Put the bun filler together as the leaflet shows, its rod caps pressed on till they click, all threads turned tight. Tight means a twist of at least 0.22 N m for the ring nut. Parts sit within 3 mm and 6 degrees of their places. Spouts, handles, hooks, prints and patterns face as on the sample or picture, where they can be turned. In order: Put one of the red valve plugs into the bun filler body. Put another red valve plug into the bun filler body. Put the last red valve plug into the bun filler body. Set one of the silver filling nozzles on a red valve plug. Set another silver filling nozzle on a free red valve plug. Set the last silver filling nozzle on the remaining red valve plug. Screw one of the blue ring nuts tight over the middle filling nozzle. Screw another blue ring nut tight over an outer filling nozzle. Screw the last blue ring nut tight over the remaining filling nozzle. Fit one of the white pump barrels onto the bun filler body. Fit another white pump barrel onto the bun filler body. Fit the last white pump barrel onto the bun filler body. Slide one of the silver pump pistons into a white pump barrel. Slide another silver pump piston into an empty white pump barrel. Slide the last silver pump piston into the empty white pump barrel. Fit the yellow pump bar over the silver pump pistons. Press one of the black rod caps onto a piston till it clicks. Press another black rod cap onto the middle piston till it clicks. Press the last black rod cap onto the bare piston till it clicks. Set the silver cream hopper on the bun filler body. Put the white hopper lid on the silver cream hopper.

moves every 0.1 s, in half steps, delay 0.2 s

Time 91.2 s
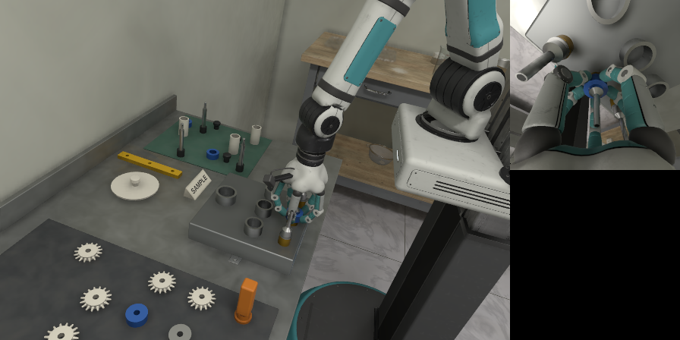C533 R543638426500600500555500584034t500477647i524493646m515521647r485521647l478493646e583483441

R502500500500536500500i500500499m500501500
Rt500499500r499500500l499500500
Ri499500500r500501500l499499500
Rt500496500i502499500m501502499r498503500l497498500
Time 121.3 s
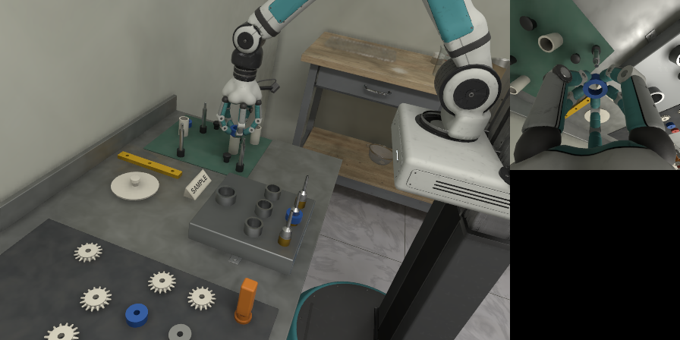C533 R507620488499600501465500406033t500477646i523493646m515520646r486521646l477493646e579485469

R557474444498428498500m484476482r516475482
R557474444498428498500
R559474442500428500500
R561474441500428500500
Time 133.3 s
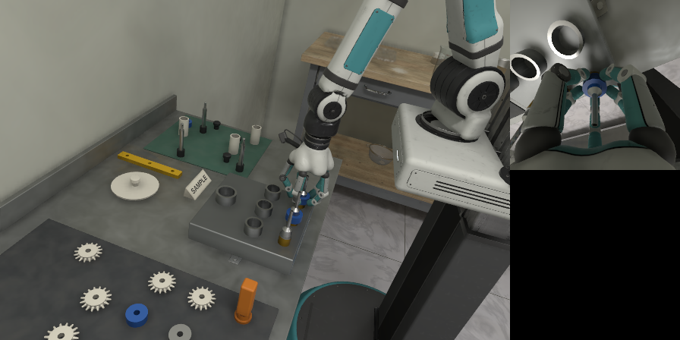C533 R549638444500600500595500470037t500473647i524492648m516521647r485521647l475492648e586480450

R502500502500604502500t500522488i473510482m483478483r516476483l527508483
R502498502498606500500t500522487i472510481m482477481r517475482l529508481
R502498502498606500500r517476482
R502498500500606500500i473510483m482478483l529507482
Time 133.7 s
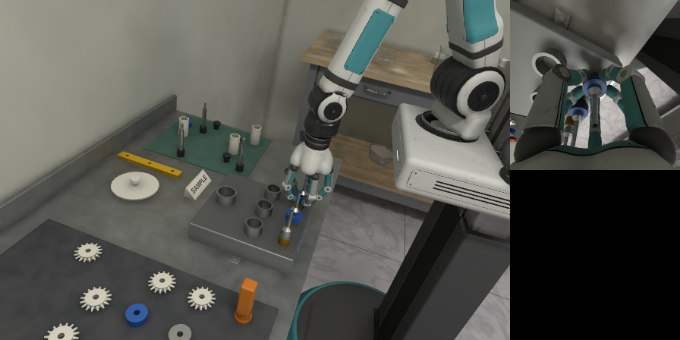C533 R549638444500600500552500415033t500475646i522492646m515519646r485520646l476493647e585480450

R502496500500606500500t500520489l529506482
R502496502500606500500
R502496502500606500500
R502496502500606500500
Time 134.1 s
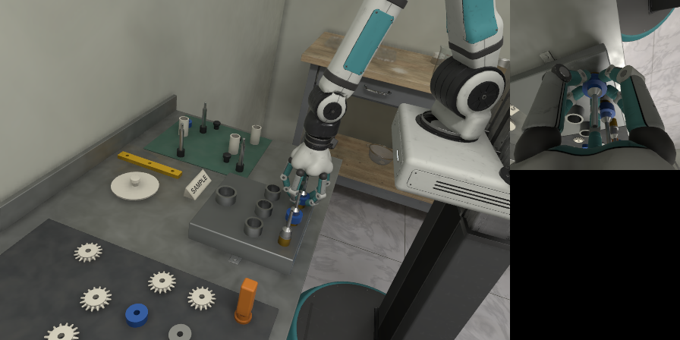C533 R549638444500600500467500406033t500476646i522493646m515519646r485520646l476493646e585481450

R502496502500606500500
R502496502500606500500
R502496502500606500500
R502498502500606500500m481479483l529505482
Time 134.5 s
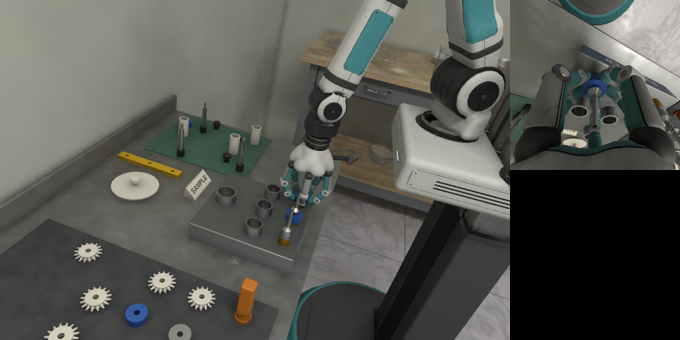C533 R549638444500600500414500448033t500476646i522493646m515519646r485520646l476493646e585481450

R502498502500606500500
R503496503500606500500
R503496503500606500500
R503496503500606500500
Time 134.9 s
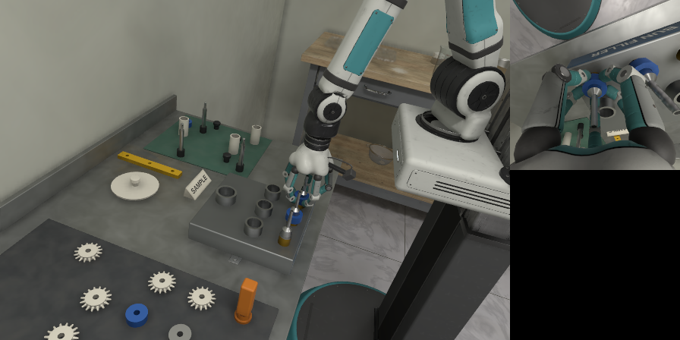C533 R549639444500600500403500524033t500476646i522493646m514519646r485520646l476493646e585481450

R505496503500606500500
R504496501500606500500
R504496501500606500500
R504498501500606500500
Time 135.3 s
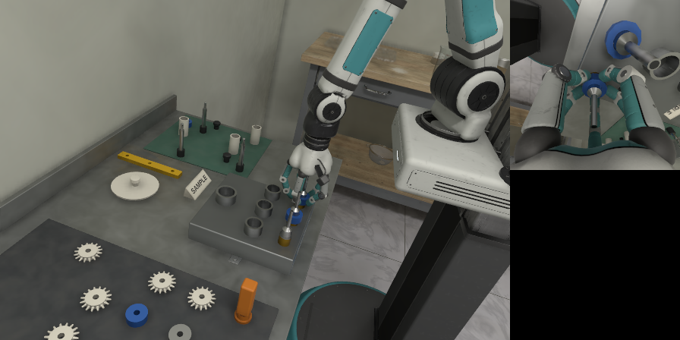C533 R549639444500600500457500590033t500476646i522493646m514519646r485520646l476493646e585481450

R504498501500606500500
R504496501500606500500
R504496501500606500500
R504496501500602500500t500516492i479507488m485484488r513482488l523504487
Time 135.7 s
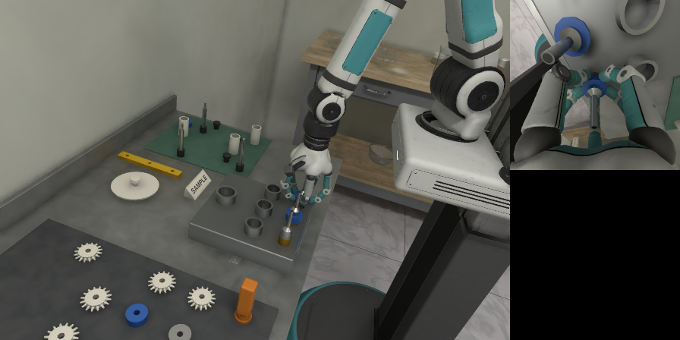C533 R549639444500600500534500594033t500476646i522493646m514519646r485520646l476493646e585481450

R504496501500590500500t500505498i493503497m494494497r505493497l508502497
R504496501500572500500t500499500i500500501m500500501r500500501l499500500
R504498501500542500500i501500500m500501500r499500500
Rt500500499r499500499
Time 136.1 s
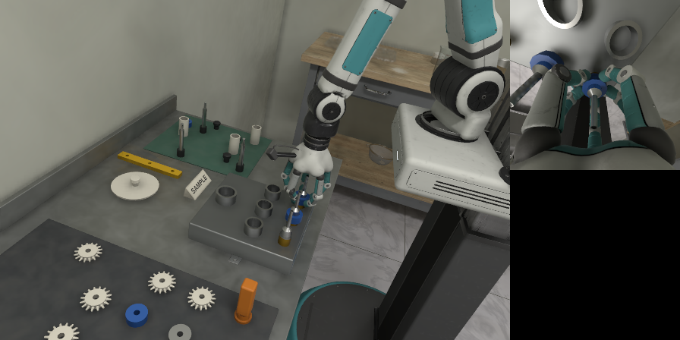C533 R549639445500600500581500558034t500475647i523492646m515520647r485521647l475493647e585481450

R502498500500502500500t500500499i500501499m500501499r499500499l500500499
Rt500498499i502500499m501502499r498502499l498499499
R502498502t500495500i505499499m502505499r497505500l495498500
Ri506499499r498504500l496498500
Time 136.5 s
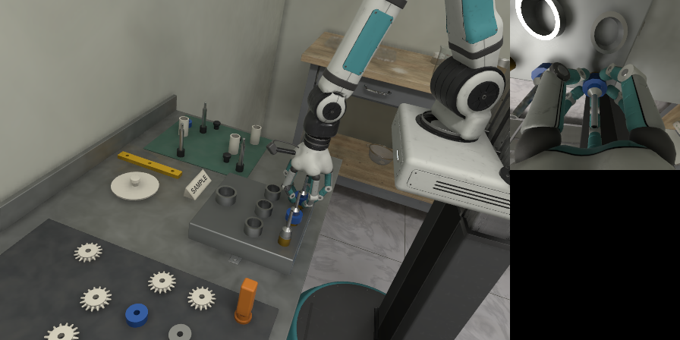C533 R549638444500600500588500548038t500473646i525492647m517521647r484522646l474493646e585481450

Rt500498500i504499500
Rm501501501
R502498502500496500500
R502498502500472500500
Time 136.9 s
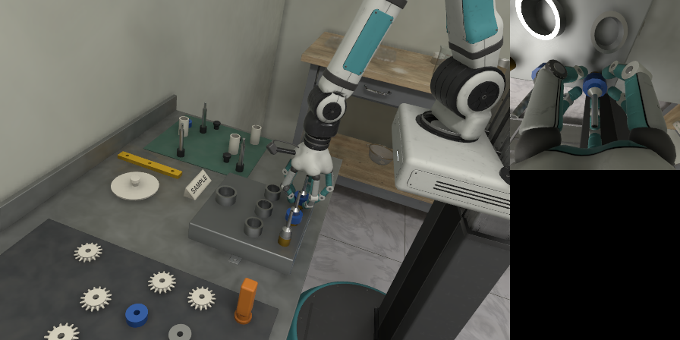C533 R549638444500600500588500548047t500469646i530491646m518526646r482526646l470491646e585481450

R502498502500444500500
R502498500500418500500
R502500500500402500500
R502500502498396500500
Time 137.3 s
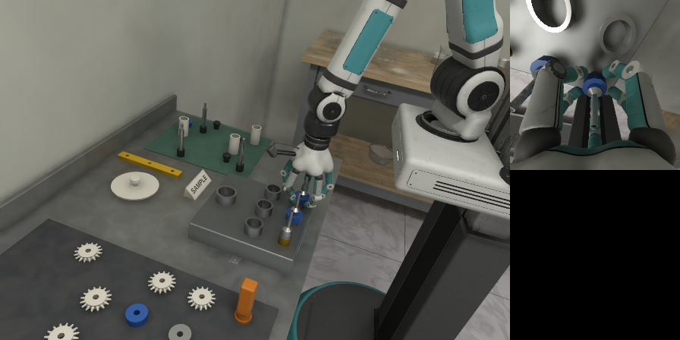C533 R549638444500600500571500571047t500469646i530490646m519526647r482526646l470491646e585481450

R502498502498394500500
R502498502500394500500t500499501
R502498502500394500500
R500498502500396500500
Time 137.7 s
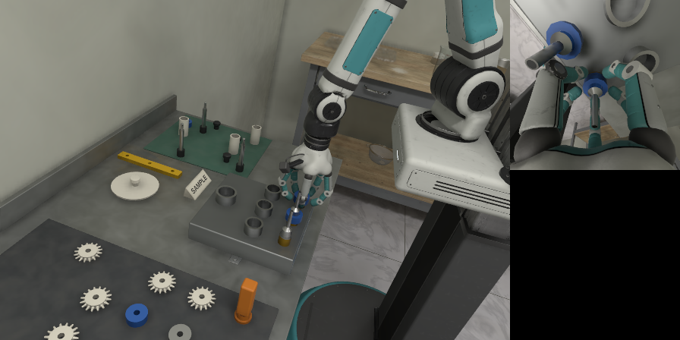C533 R549638444500600500491500600047t500469646i530490646m519526647r482526646l470491646e585481450

R500498502500396500500
R502498502500394500500
R502498502498394500500
R502498502498394500500
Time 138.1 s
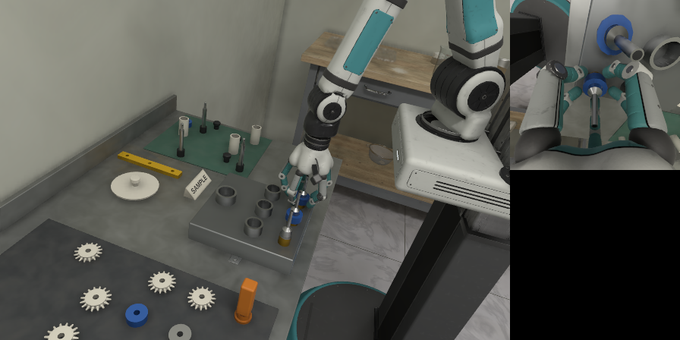C533 R549638444500600500424500564047t500468647i530490646m519526647r482526646l470491646e585481450

R502500502500394500500
R502500502500394500500
R502498500500394500500
R502498502500394500500
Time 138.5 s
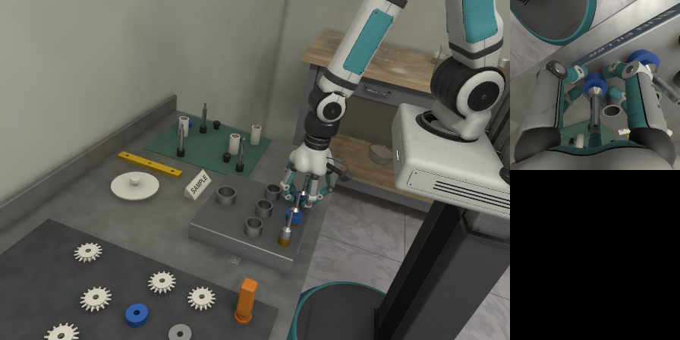C533 R549639444500600500400500501047t500468647i530490646m519526647r482526646l470491646e585481450

R502498502500394500500
R502498502500396500500
R500498502500396500500
R502500502500394500500
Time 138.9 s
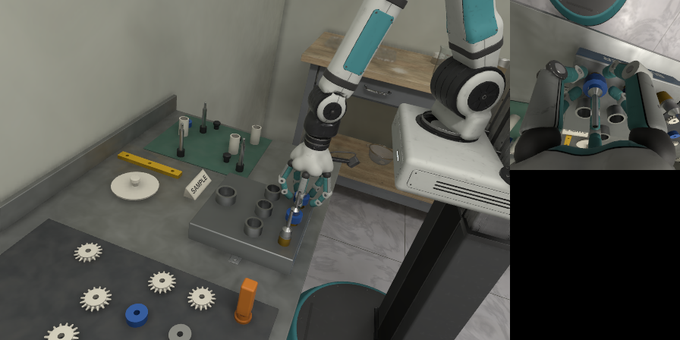C533 R549638444500600500429500430047t500468647i530490646m519526647r482526646l470491646e585481450

R502500502500394500500
R502498502500394500500
R502498502500394500500
R502498502498396500500
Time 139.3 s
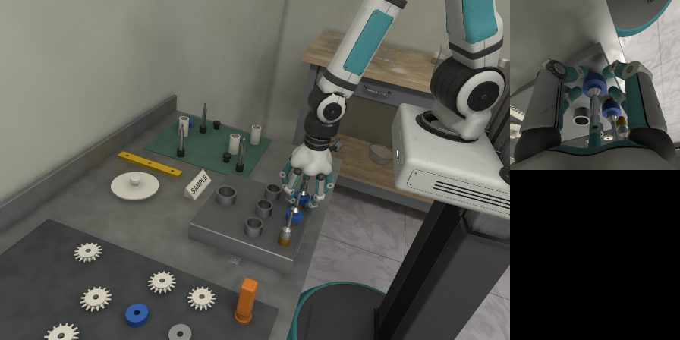C533 R549639444500600500499500400047t500468647i530490646m519526647r482526646l470491646e585481450

R502498500498396500500
R500498502500394500500
R502498502500396500500t500503500m499498500r500499501l501500501
R502498502500410500500t500506500i497501501m497496500r502497501l504501501
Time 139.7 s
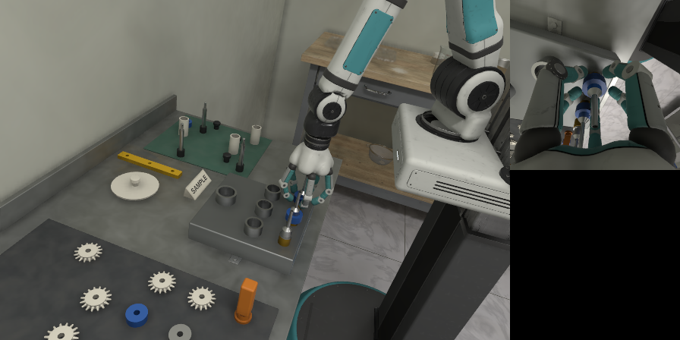C533 R549638444500600500570500428047t500468647i530490646m519526647r482526646l470491646e585481450

R502498502500428502500t500506500m497496500r503496500l505501500
R502500502500458500500t500506500i496501501m497496500r504495500l506502500
R502500502500490500500t500501500i495501500m497496500r504495500l506502500
R502498502500528500500t500501499i494502500m497496500r503495500l501500500
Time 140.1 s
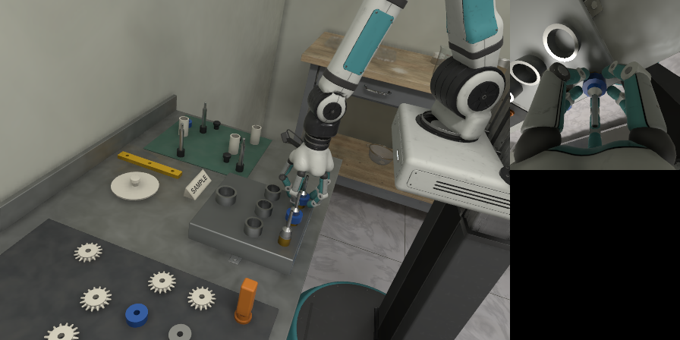C533 R549638444500600500599500483038t500474647i528491647m516522647r484522647l474491647e585481450

R502498502500558500500i494502499m499500499r500499499
R502500502500582500500t500506498i494502497m496495497r504494497l508503497
R502500502500598500500t500514494i485505492m489486492r510485491l520506491
R502500500500604500500t500519491i478508487m485480487r515479486l527508486
